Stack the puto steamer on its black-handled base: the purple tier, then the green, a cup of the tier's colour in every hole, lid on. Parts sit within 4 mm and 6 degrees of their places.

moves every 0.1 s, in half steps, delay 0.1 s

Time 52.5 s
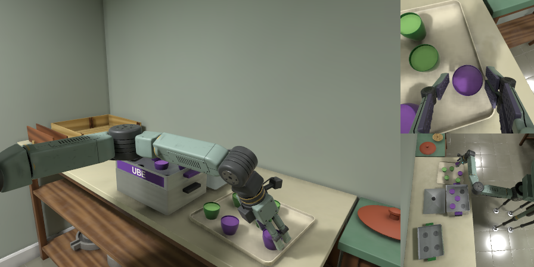C515 R550607400545586525549500413064e447558435

hold
hold
hold
R500500500500500500496
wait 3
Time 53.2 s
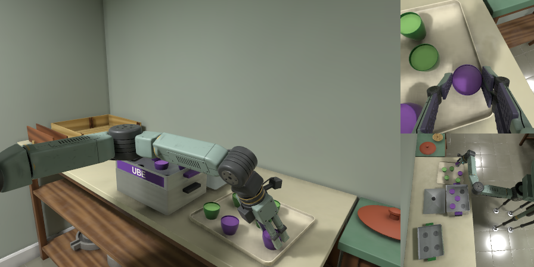C515 R550607400545586525549500413052e447558435

hold
R499482501
R496462504
R477442516500498500500
R457434530500494500500
R438436545500492500500
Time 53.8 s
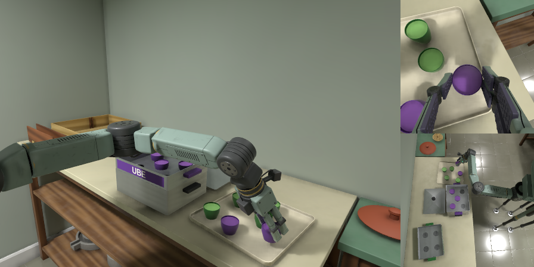C515 R548601401545585525549500413052e446554436

R424440553499492501500
R416450557499490501500
R415456561501488501500
R416460559501488501500
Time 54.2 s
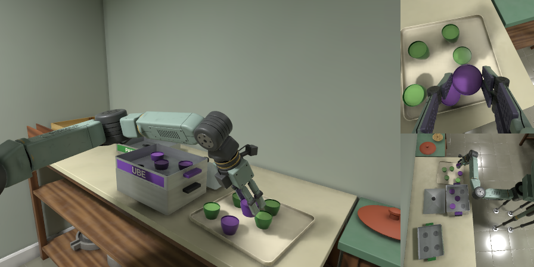C515 R533588412544585527554499416052e433548447

R413460559500486503500
R413460559500486503500
R413460559499486501500
R415460561500486500500e422492530
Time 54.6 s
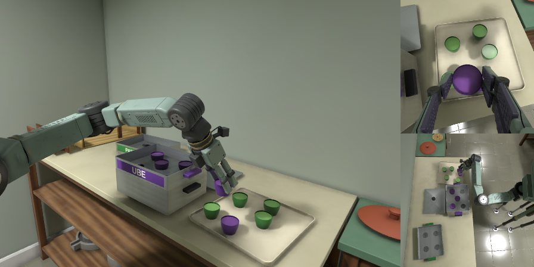C515 R513579425541586532562500422052e414543457

R415460561501486501500
R415462558500486503500
R413462559499488501500
R412462561500488500500
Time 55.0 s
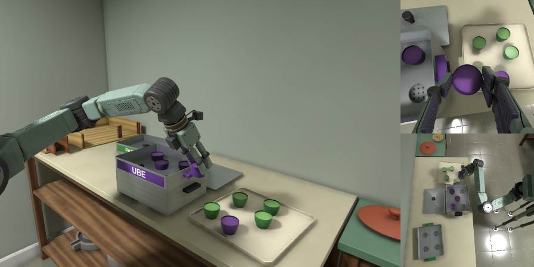C515 R496571437537586536569500428052e396542462

R413468562500488500500e396470504
R418482558501490501500e397470499
R424498553500492503500e411498500
R450520534499494501500e443520503
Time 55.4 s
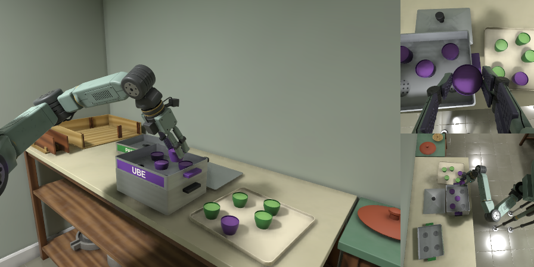C515 R478565449535585539574500433052e376539462

R478534517
R496526504
hold
hold
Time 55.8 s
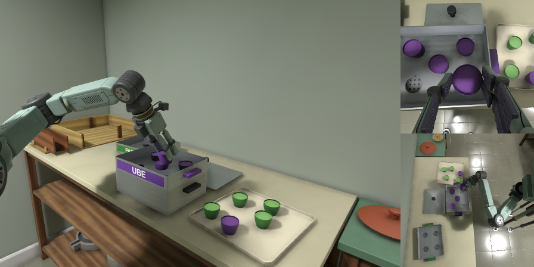C515 R473570453534586539576500435052e372541463

hold
R500514500
R500530500
R500550500
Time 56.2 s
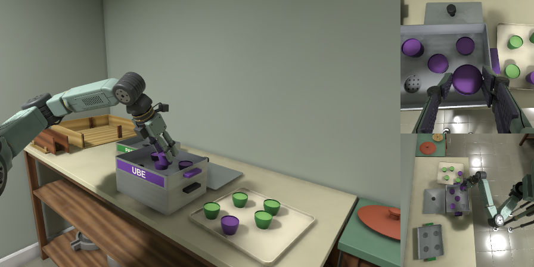C515 R473572453533586539576500435052e372542463

R499558499
R499556499
R500542500
R500532500
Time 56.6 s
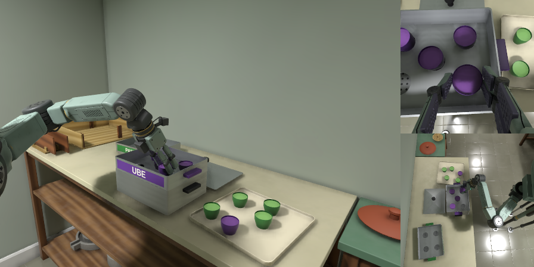C515 R473583453534586539576500435052e371547464

R500526500500498500512
hold
R500504500
hold
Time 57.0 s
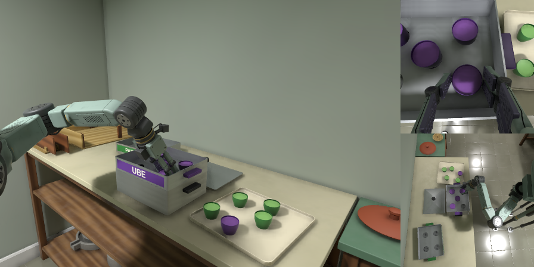C515 R473587453533586539576500435060e371549464

hold
hold
R500484500
R501464499
R510440491501502499500
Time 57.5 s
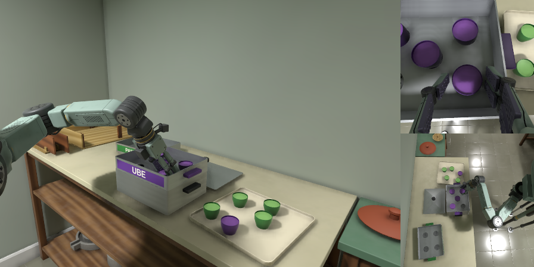C515 R473586453533586539576500435064e371549464

R527428479501504499500
R552440462501508499500
R571466447501510499500
R584492438501514499500
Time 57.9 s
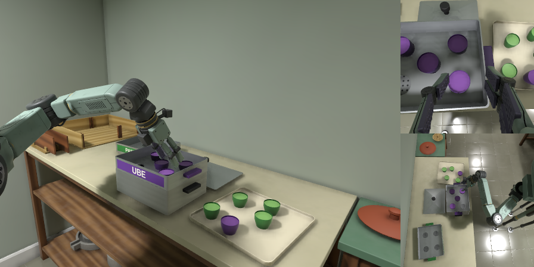C515 R480573447536585538574500432064e382540463

R584510435501516499500
R586520434503516497500
R584524435503518497500
R583528436502518496500e582516483
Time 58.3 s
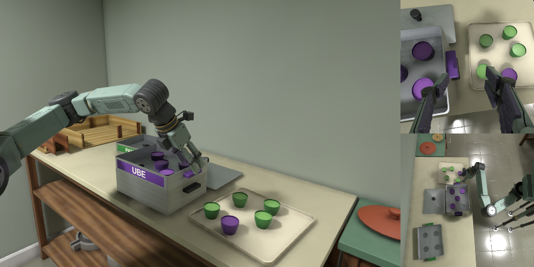C515 R496574435539585536567500426064e397539461

R583532436502518496500
R578538440502518496500
R575548443502518496500
R562564452502514496500
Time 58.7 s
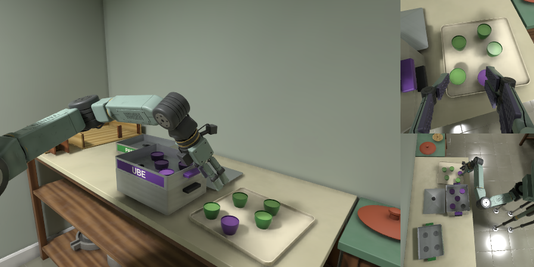C515 R515582421546583531556500417064e417543455

R544572466502512496500
R524566481
R509550495500506497500
R500528500
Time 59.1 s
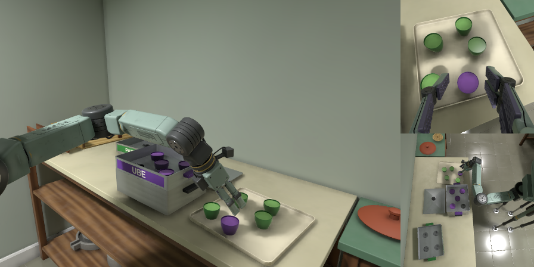C515 R523594415549582529550501414064e422548454

hold
hold
hold
R500510500
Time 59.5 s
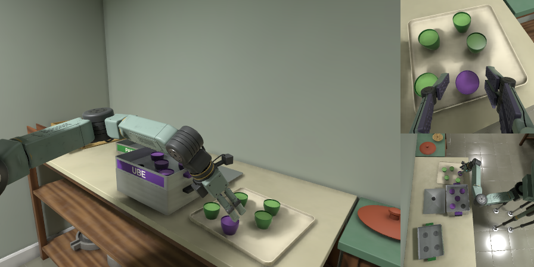C515 R523597415550582528549500413064e422550454

R500524500
R500536500
R500542500
R500536500
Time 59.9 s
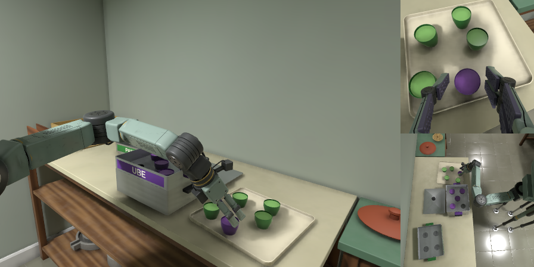C515 R523602415550582528549500413064e422552454

R499528499
hold
R500504500
hold
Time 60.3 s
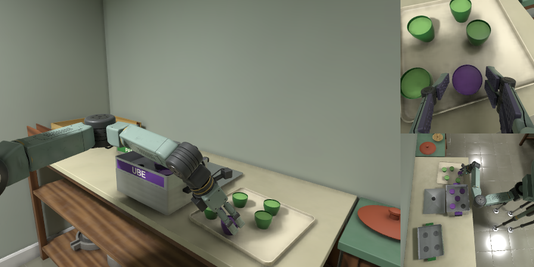C515 R523607415550582528549500413064e422555455

R500500500499500501486
R500500500
R500500500500500500500
hold
hold
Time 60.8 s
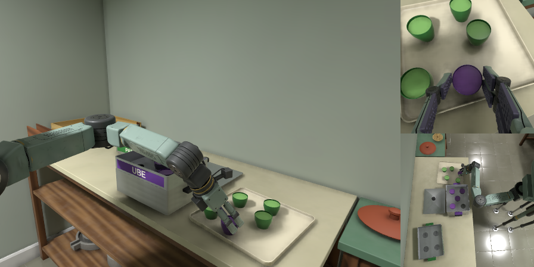C515 R523607415550582528549500413052e422555455

R500500500500500500496
hold
hold
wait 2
R500484500
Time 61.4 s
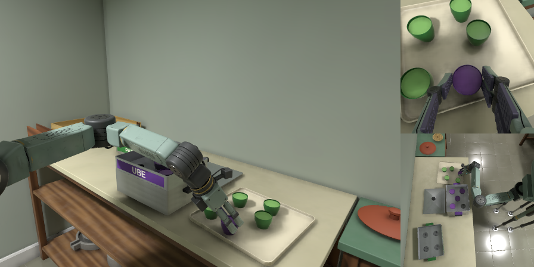C515 R523607415550582528549500413052e422555455

R500462500
R500434500
R499414501
R493400507500498500500
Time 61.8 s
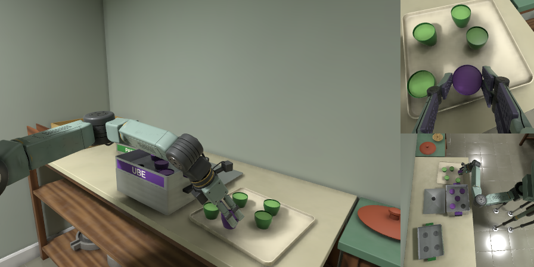C515 R523600415550582528549500413052e422552454

R485398513500496500500
R470406524500492500500
R454414536501488501500
R437434549501486501500
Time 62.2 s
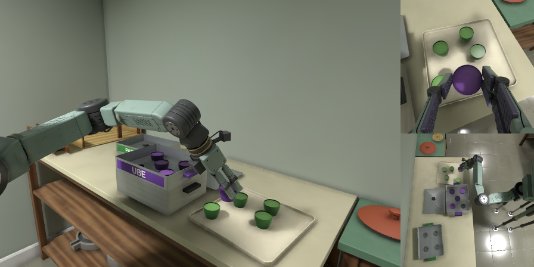C515 R518577418549582530552499415052e416539455

R426452558500486500500
R419474565500484500500
R416488565500482500500
R414494566501482501500
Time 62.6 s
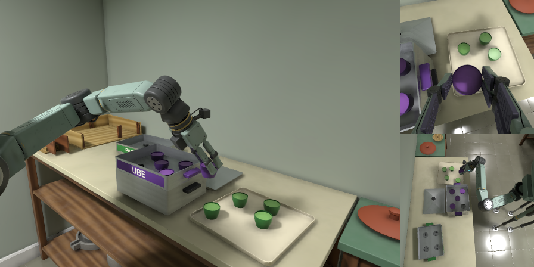C515 R505569429546582534560500420052e404536459

R413496568501482501500
R413496568500482500500e412514512
R416496565499482501500e415518510
R416498565499482501500
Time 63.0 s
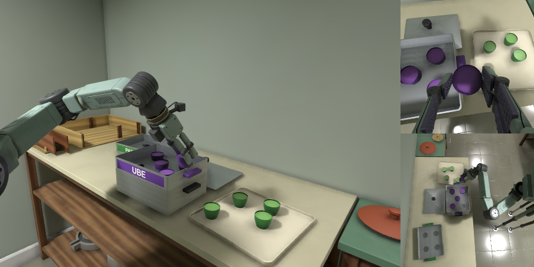C515 R487567442542582540569500428052e385538462

R413496568501480501500
R412496566501482501500
R414496566500484500500
R414496566500484500500
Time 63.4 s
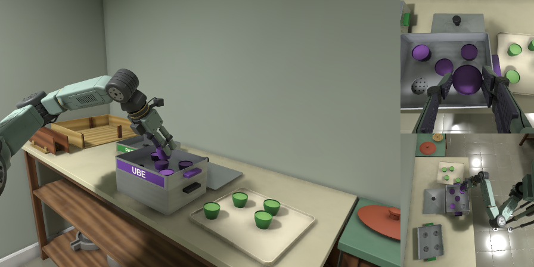C515 R469566456536582545578500437052e367541462

R414498566500484500500
R419504562501488501500
R425508557501490501500
R445516541500492500500
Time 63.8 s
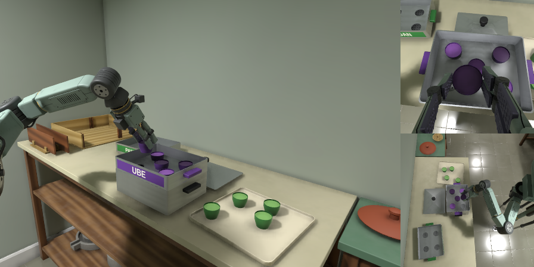C515 R452566469532582548584500446052e349545458

R470522524500494500500
R490518509
hold
hold
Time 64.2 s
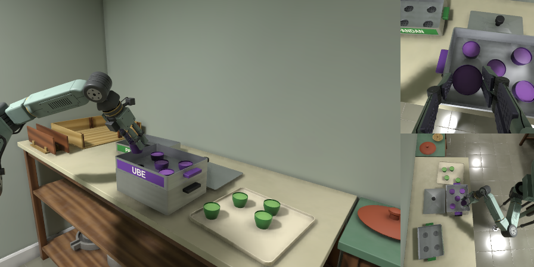C515 R444570475529582550586500449052e341549456

hold
R500514500
R500530500
R500550500
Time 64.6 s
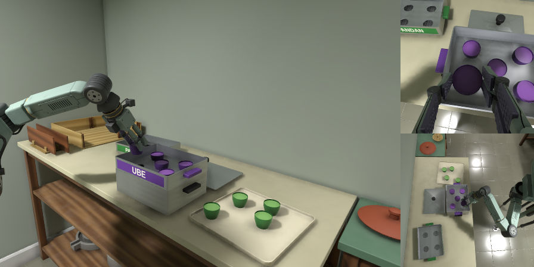C515 R444572475529582550586500449052e341550456

R500558500
R500552500
R500540500
R500530500
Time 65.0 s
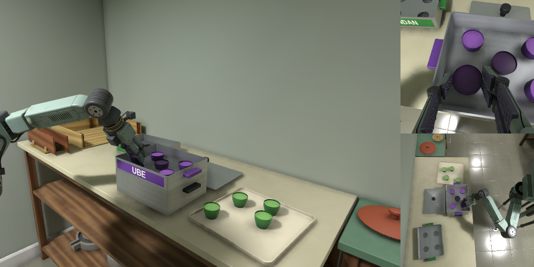C515 R444584476529582550586500449052e339557455

R500526500499500501512
hold
R499504499500500500500
hold
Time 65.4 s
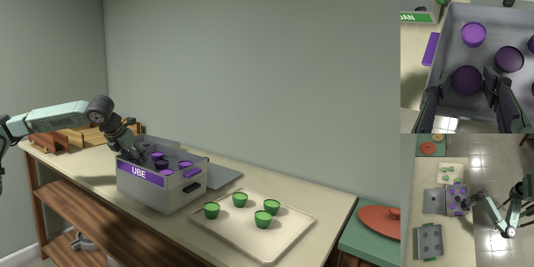C515 R444587475529582549586500449063e339558455

R500500500
Re504506502
hold
hold
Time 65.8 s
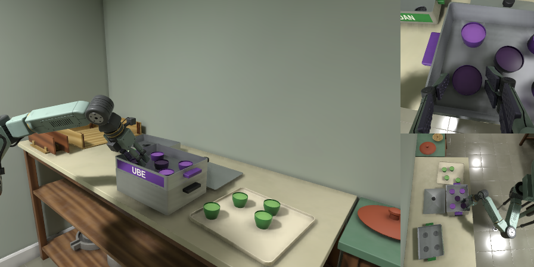C515 R444587475529582549586500449064e339559455

hold
R500482500
R500462503
R503436516
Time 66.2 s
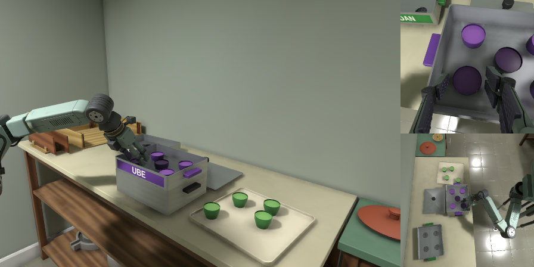C515 R444585476529582549586500449064e339559455

R510424534
R518432565501502499500
R522456588501502499481
R527480602
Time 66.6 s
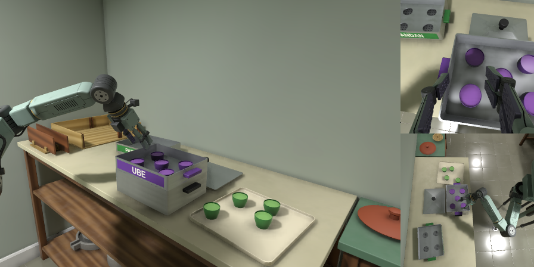C515 R446571485530582549586500449064e342551456

R528496606504500499500
R530504611506502497500
R527510610
R527512610504502496500
